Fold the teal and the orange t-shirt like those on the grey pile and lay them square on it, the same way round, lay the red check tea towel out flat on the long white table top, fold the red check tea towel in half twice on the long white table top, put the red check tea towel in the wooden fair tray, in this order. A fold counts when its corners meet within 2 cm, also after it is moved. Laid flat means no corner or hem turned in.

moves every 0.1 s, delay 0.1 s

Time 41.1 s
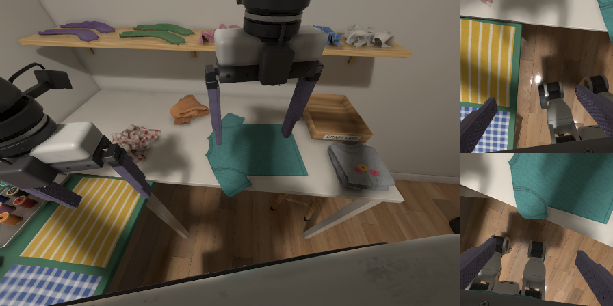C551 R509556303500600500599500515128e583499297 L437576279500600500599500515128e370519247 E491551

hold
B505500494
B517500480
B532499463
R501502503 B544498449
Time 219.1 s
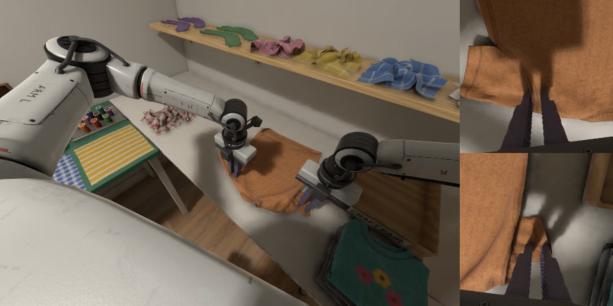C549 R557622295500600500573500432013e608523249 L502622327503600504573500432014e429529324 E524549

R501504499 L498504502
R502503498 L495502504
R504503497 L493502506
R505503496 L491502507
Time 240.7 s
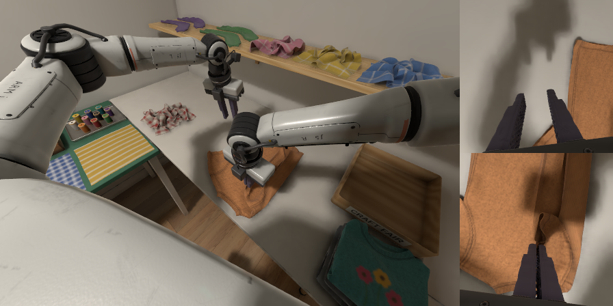C549 R513614312513598516573502432003e567517272 L496597379517597519586495450035e424525323 E524549

L463501499495500504500
L464500497495500503500
L465500495494500503500
L465500494494500503500
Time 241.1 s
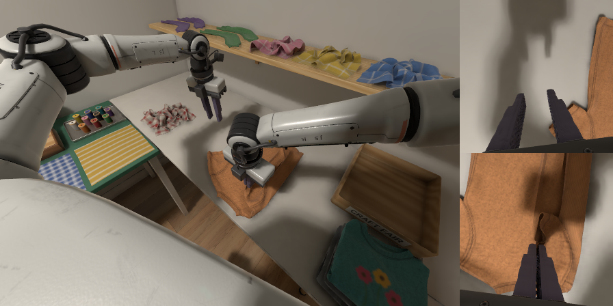C549 R513614312513598516573502432003e567517272 L480597379512599511587495451035e416525321 E524549

L468500493495500503500
L480500495497500502500
hold
hold
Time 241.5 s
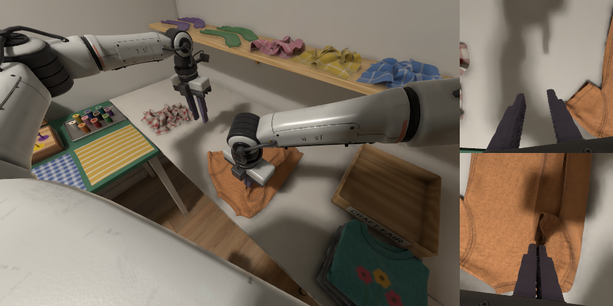C549 R513614312513598516573502432003e567517272 L467597376509600504587494451035e410526319 E524549

L501500500500500501500
L500501499
L499504493500499500500
L498509484499498499500
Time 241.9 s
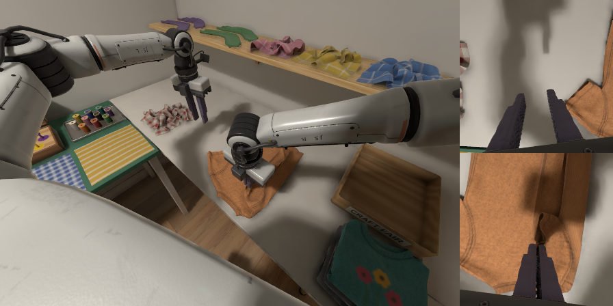C549 R513614312513598516573502432003e567517272 L467597376508600504587495451035e410526319 E524549

L498512478499497498500
L498513475499496498500
L498512476499497499500e485501492
L498510481499498499500
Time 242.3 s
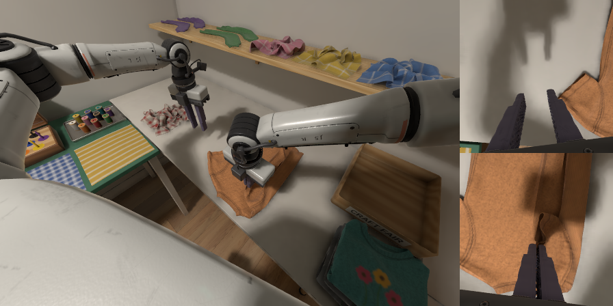C549 R513614312513598516573502432003e567517272 L467602367510599503589493455035e404528316 E524549

L499505489
hold
hold
hold
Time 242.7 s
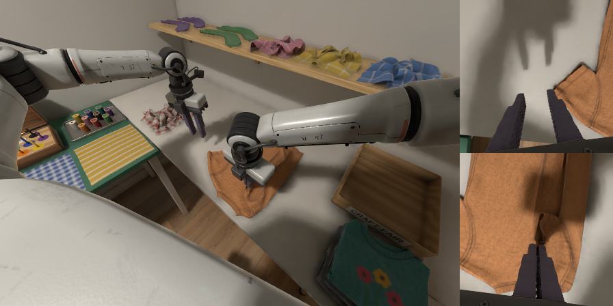C549 R513614312513598516573502432003e567517272 L466604362511599503590492457035e400527314 E524549

L501500500
R501500500 L502500501 B500500502
R502500500500501500500 L503500501 B500500504
R502500499 L503500500 B500500506
R503500499 L504500500 B500500508
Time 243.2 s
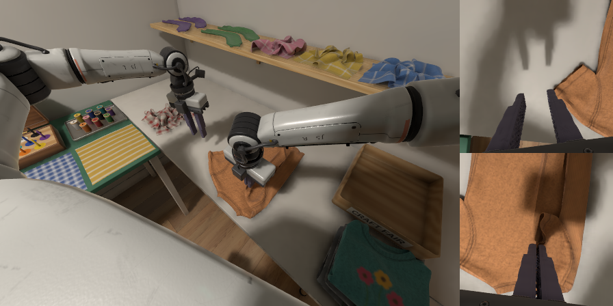C549 R514614312513598516573502431003e567517272 L467604362511599502590492456035e401527315 E524549

R504500499500501500500 L506500501500501500500 B500500510
R506500499500502500500 L508500502500502500500 B500500512
R507500498500502500500 L510500502500502500500 B500500514
R508500498500502500500 L512500502500502500500 B500500515
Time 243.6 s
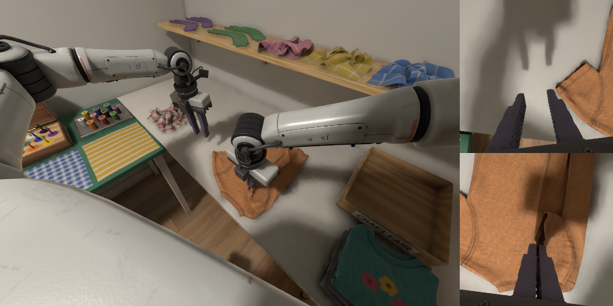C549 R516614311513598516571502430003e569516271 L470604363511599502589492455035e404527316 E524549

R509500498500503500500 L514500501500503500500 B500500517
R510500497500503500500 L516500501500503500500 B500500518
R511500496500503500500 L517500502500503500500 B500500520
R512500496500503499500 L519500502500504499500 B500500521
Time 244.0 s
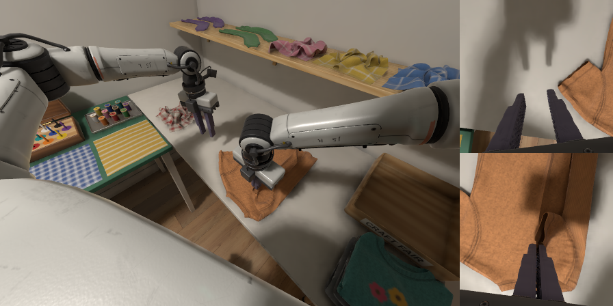C549 R520614310514598516568502427003e572516270 L476604363511599502587492451035e409527319 E524549

R513500496500504499500 L521500501500504499500 B500500522
R514500495500504500500 L522500501500504500500 B500500522
R515500495499504500500 L523500501501504500500 B500500523
R516500494499505500500 L524500500501504500500 B500500523
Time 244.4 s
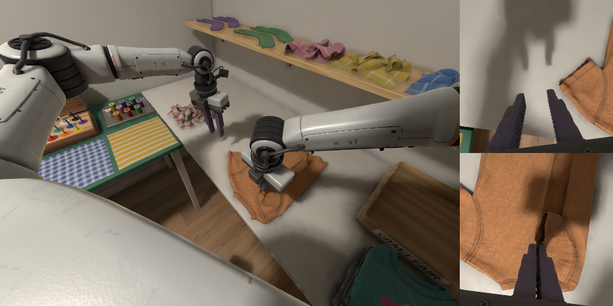C549 R526614308515598515564502423003e576515268 L485604364511599501584491446035e416528322 E524549

R515500493500505500500 L524500500500505500500 B500500524
R515500493500504500500 L524500500500505500500e522498505 B500500524
R515500494500504500500 L525500499500505500500e522497504 B500500524
R515500493500505500500 L525500499500505500500 B500500523
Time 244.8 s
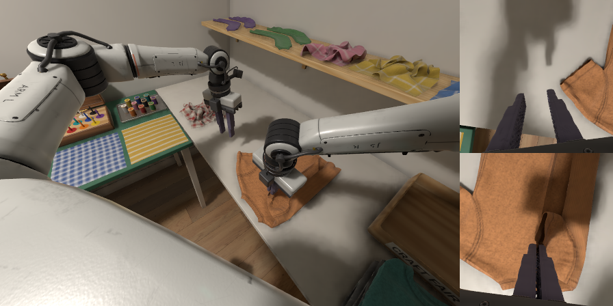C549 R532614305516598514559502419003e582514266 L496604364511599501580492440035e425528324 E524549

R516500493500505500500 L525500498500504500500 B500500523
R515500492500505500500 L525500498500504500500 B500500522
R514500492500505500500 L524500498500505499500 B500500521
R514500492499504499500 L523500497500505499500 B500500520
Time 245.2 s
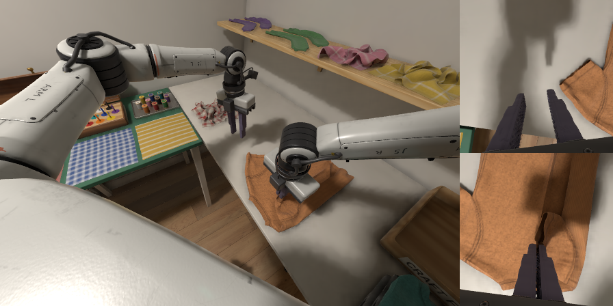C549 R539614302516598513552502415003e587513263 L507605363511599499575491435035e436528325 E524549

R513500493499504499500 L522500497500504500500 B500500519
R512500493500504500500 L521500496500504500500 B500500518
R512500493500504500500 L520500496501504500500 B500500517
R511500493500503500500 L518500497501503500500 B500500515
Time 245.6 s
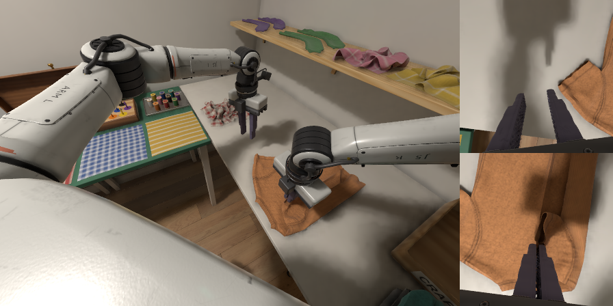C549 R544614299518598511547502412003e591512260 L516605361511599498571491430035e444529325 E524549

R510500493500503500500 L517500497500503500500 B500500513
R509500494500503500500 L516500497500503500500 B500500511
R508500495500503500500 L515500497500503500500 B500500509
R507500495 L512500497 B500500508
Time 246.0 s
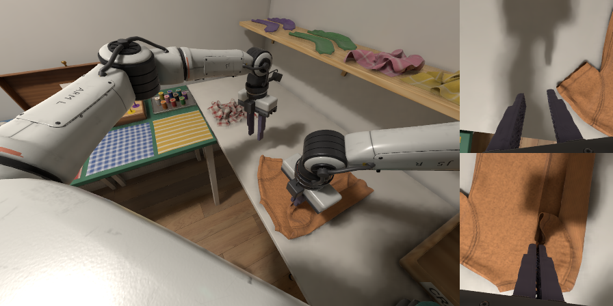C549 R549614296518598511542502409003e594512258 L524605360511599498567492427035e451530325 E524549

R505500496500502500500e501496497 L510500497500502500500 B500500506
R504500497 L508500498
R503500497499501500500 L506500499500501500500 B500500501
R503500498500501500500 L505500499500501500500
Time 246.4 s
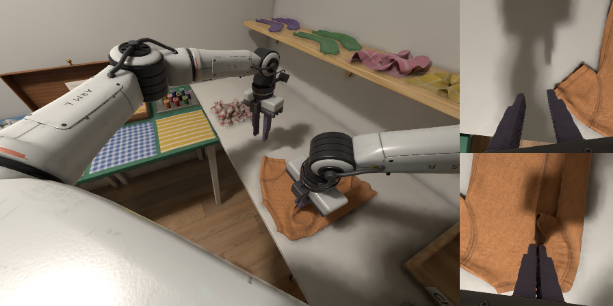C549 R551614294518598510540502408003e596510256 L528604359511599498566491425035e455530324 E524549

R502500499 L503500499
R501500499 L502500499
hold
hold
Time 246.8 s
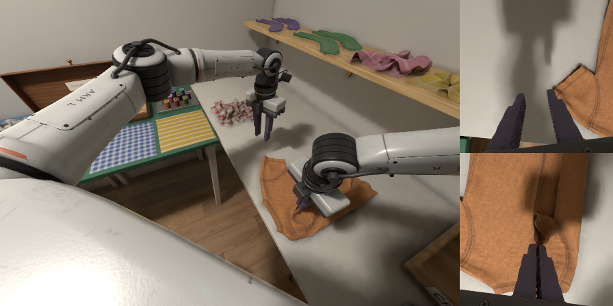C549 R552614294518598510539502408003e596510256 L529604359511599498565491424035e457530323 E524549

hold
R498504504496501500500
R497509507492501500500
R496510508490501499500
R497509507490501499500
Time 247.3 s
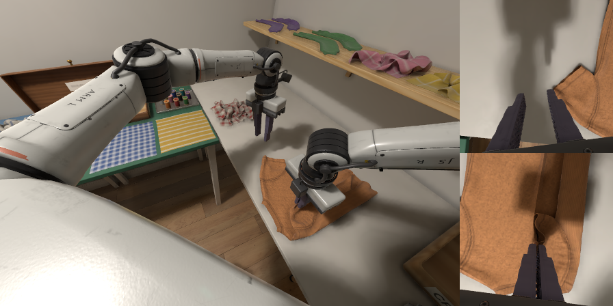C549 R551616295519598504538497408003e594512258 L529604359511599498565491424035e457530323 E524549

R497508506491501500500
R497507506491501500500
R497505505490502500500
R497503504491502499510
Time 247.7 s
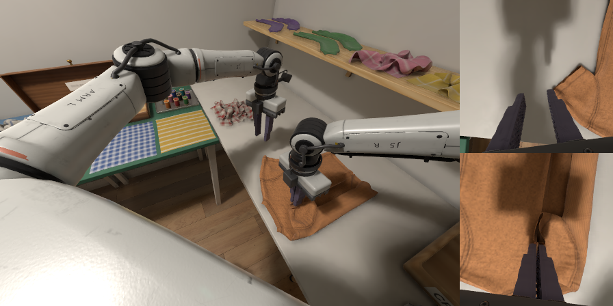C549 R550619298519598489537483409003e589518264 L529604359511599498565492424035e457530323 E524549

R498502504494500499507
R499501504497500500515
R499500503
R498500504500500499520
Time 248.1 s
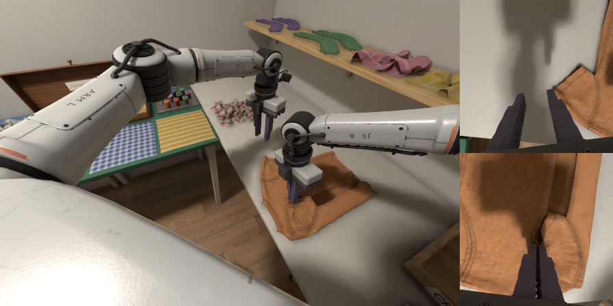C549 R549620300519596479535473410003e584522267 L529604359511599498565491424035e457530323 E524549

R496501508500500499500
R494501512500500500517
R495500514
R496499513
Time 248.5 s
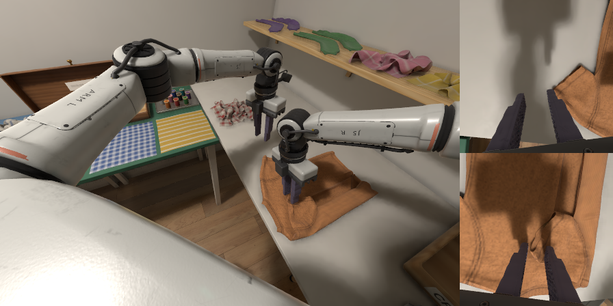C549 R547620303520596478535473410027e581524269 L529604359511599498565491424035e457530323 E524549

R500495509503499500500
R503489504507499499500
R507482503509499499500
R507480503508499500503
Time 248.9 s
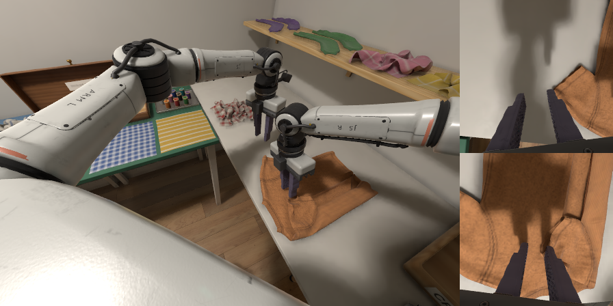C549 R547618307521596483536477410027e581522269 L529604359511599498565491424035e457530323 E524549

R504487502
R502496500501500500500
hold
R500500500
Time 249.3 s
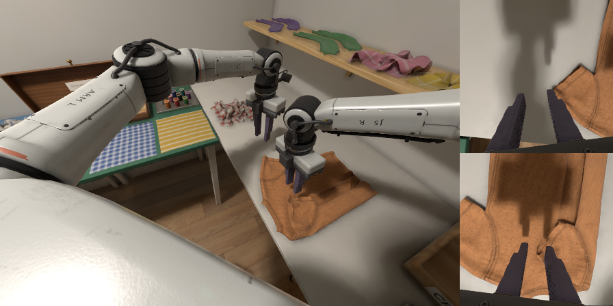C549 R549612308521597491537483408028e584517266 L529604359511599498565491424035e457530323 E524549

hold
hold
hold
R506495503503500499500
R513489507507499497500
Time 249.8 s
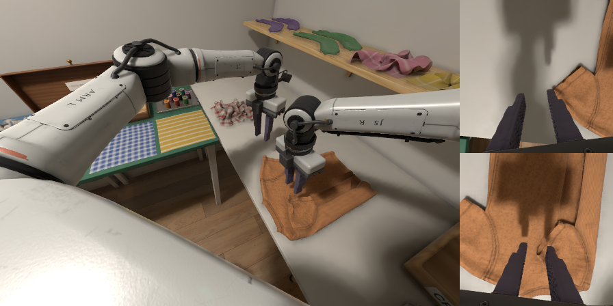C549 R549612308521597491536484408030e584517266 L529604359511599498565491424035e457530323 E524549

R520488511508498495500
R524490514507499495500e505487493
R530491518507499495500
R533492521507499494503
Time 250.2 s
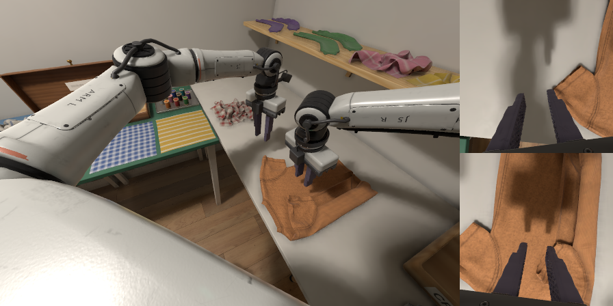C549 R558607313527596503537492408030e587512263 L529605359511599498565491424035e457530323 E524549

R534493522507499494500 L501502498500501500500
R533495522507498494500 L502504496500502501500
R531497521506498494500 L502506494
R528499521505499495500 L503506493500502501500
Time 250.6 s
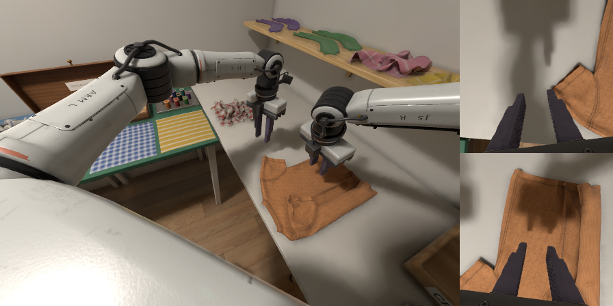C549 R573605323536593513539498408033e590510260 L530606358510599498564492423035e457531323 E524549

R525500521503500496500 L503507493499503502500
R523502520501500496500 L503508492499503502500
R522503520500499496500 L503508492500503502500
R521503521501499496500 L503508492500504502500
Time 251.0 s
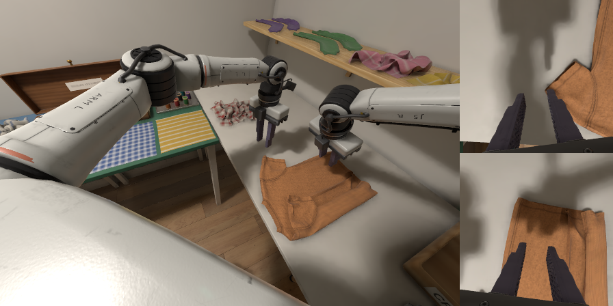C549 R584605332541590516539498408033e590513261 L531609354507600497561493421035e459532323 E524549

R520505522501500496500 L504508491
R518506522501500496500 L503508492500503501500
R517507523501499497500 L502508493500503502500
R517509523501499497500e491523510 L502507493500503502500
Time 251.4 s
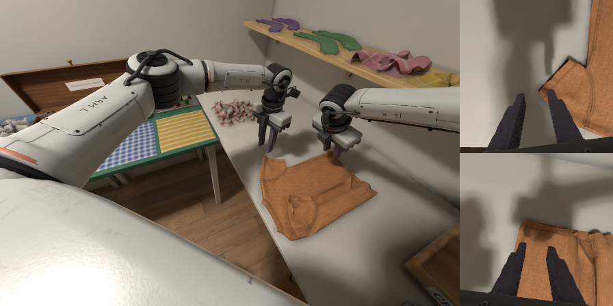C549 R592607341546587517540497408033e587519265 L532612351505600496557494418035e461533322 E524549

R516511523501500496500e487526511 L503506494
R513511521500500496500 L502504495499502501500
R508506514 L501502497
hold
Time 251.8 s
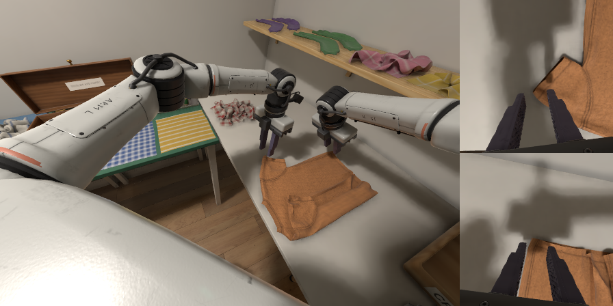C549 R599612350550585516539494408033e581529269 L533615348502600495554495416035e464534322 E524549

hold
hold
R502505501 L500504500
R504509502 L500508500
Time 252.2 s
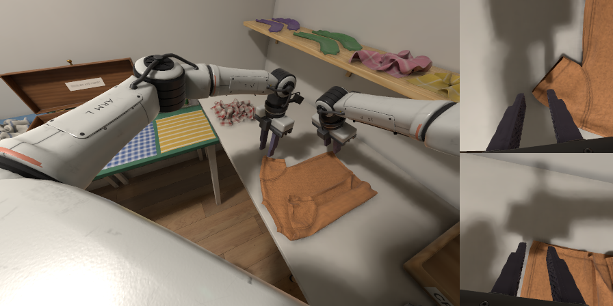C549 R599612351550585517540495408033e580530270 L533615348503600495554495416035e464535322 E524549

R506513503 L500511499
R508514504 L501513499
R508516503 L501514499
R508515504 L500513499
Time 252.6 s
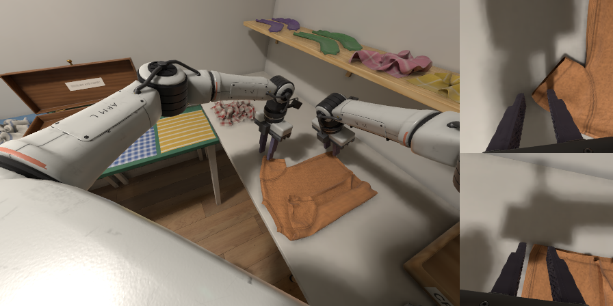C549 R602618352550585517540495408033e579535271 L534620348502600495554495416035e465537321 E524549

R507513503 L500512499
R505510502501500500496 L501510500500500500497
R504506501 L501505499500500499500
R503502499500500499492 L501503499500500499492
